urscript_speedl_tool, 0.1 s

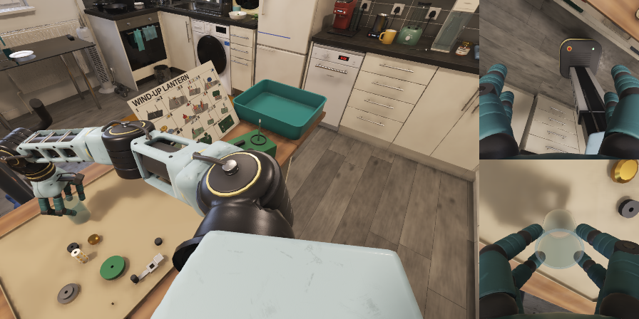R -493 552 381, 0 100 0, 4 0 -100, 36, tips 19 -26 131, 19 27 131, -19 26 131, -19 -25 131. L -300 279 -275, 0 100 0, 12 0 99, 112, tips 19 66 131, 19 -66 131, -19 -66 131, -19 66 131. Base. Head -83 44. Camera 624, 0 69 72, 100 0 0

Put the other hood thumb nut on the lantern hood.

speedl(in_tool([0.000, 0.000, 0.000, 0.00, 0.00, 0.00]), a=5) # right
rq_move(167) # right
set_thumb([0.001, -0.032, 0.005]) # right
set_index([0.000, 0.037, 0.005]) # right
set_middle([0.000, 0.037, 0.005]) # right
set_ring([0.000, -0.037, 0.005]) # right
speedl(in_tool([0.000, 0.000, 0.000, 0.00, 0.00, 0.00]), a=5) # left
rq_move(0) # left
set_thumb([0.000, 0.000, 0.000]) # left
set_index([0.000, 0.000, 0.000]) # left
set_middle([0.000, 0.000, 0.000]) # left
set_ring([0.000, 0.000, 0.000]) # left
set_base([0.000, 0.000, 0.00])
set_head([0.00, 0.00])
